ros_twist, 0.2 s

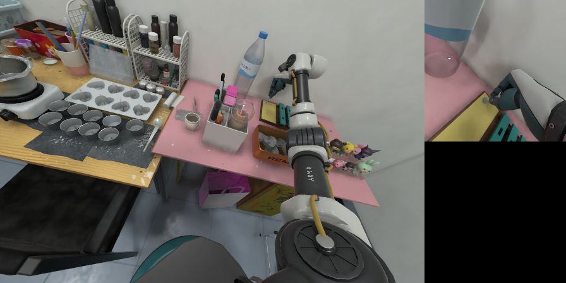R 516 -750 68, 0 0 -100, 86 -50 0, 0, tips 15 39 125, 16 52 126, 6 43 74, -10 40 66, -21 39 59. Base. Head -38 36. Camera 229 -59 430, 39 -49 -78, -57 -79 21

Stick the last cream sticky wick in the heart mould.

twist: {linear: {x: -0.001, y: 0.004, z: 0.022}, angular: {x: 0.00, y: 0.00, z: 0.00}}
gripper: {position: 0.000}
thumb: {thumb_x: 0.000, thumb_y: 0.000, thumb_z: 0.000}
index: {index_x: 0.000, index_y: 0.000, index_z: 0.000}
middle: {middle_x: 0.000, middle_y: 0.000, middle_z: -0.005}
ring: {ring_x: 0.000, ring_y: 0.000, ring_z: -0.005}
little: {little_x: 0.000, little_y: 0.000, little_z: -0.005}
cmd_vel: {linear: {x: 0.000, y: 0.000}, angular: {z: 0.00}}
head: {pan: 0.00, tilt: 0.00}
